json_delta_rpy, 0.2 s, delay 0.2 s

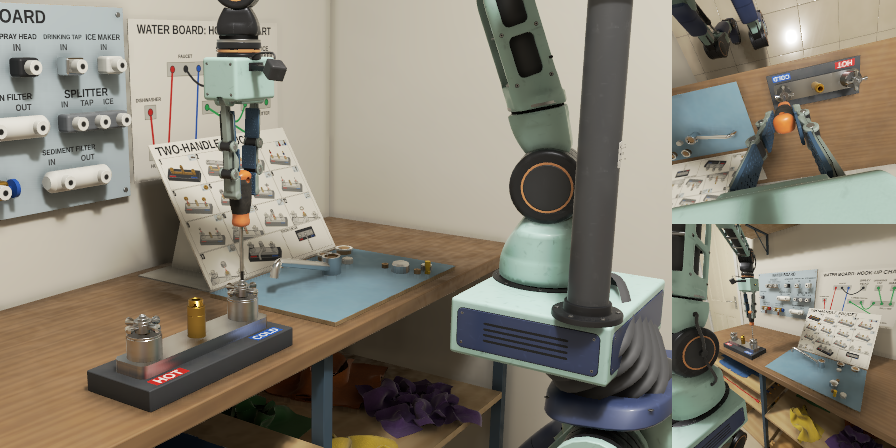R 415 235 257, 0 0 -100, -6 100 0, 31. Base. Camera -403 1182 467, 55 -81 -21, -82 -57 1

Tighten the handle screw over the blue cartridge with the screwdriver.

{"arm": {"position": {"x": 0.6, "y": 0.5, "z": -3.0}, "rotation": {"roll": -0.1, "pitch": 0.0, "yaw": -3.0}, "grip": 0.00}}
